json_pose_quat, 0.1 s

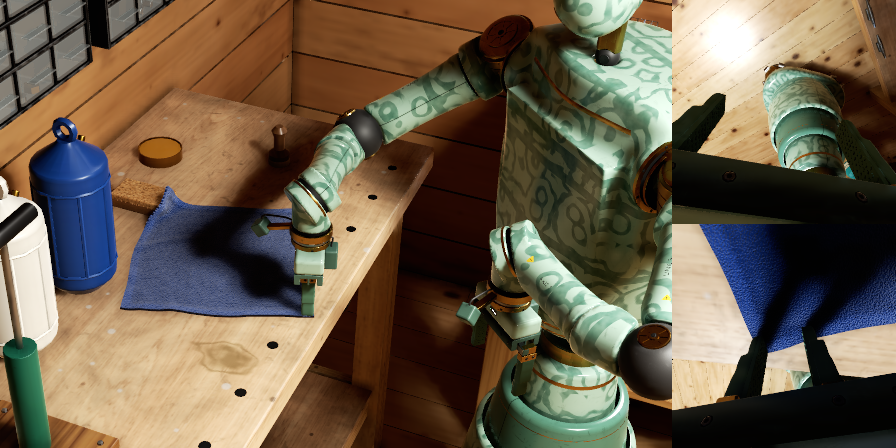R 484 -121 15, 1 1 -100, -42 -91 -1, 36. L 293 171 61, 0 0 -100, 0 -100 0, 110. Camera 1058 1177 1152, -35 -74 -57, -91 40 4
{"right": {"position": [0.484, -0.121, 0.015], "rotation": [0.003, -0.976, 0.217, -0.002], "gripper": 0.036}, "left": {"position": [0.293, 0.171, 0.061], "rotation": [0.000, -1.000, 0.000, 0.000], "gripper": 0.110}}

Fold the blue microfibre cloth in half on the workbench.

{"right": {"position": [0.484, -0.121, 0.013], "rotation": [0.003, -0.976, 0.217, -0.001]}, "left": {"position": [0.294, 0.171, 0.060]}}
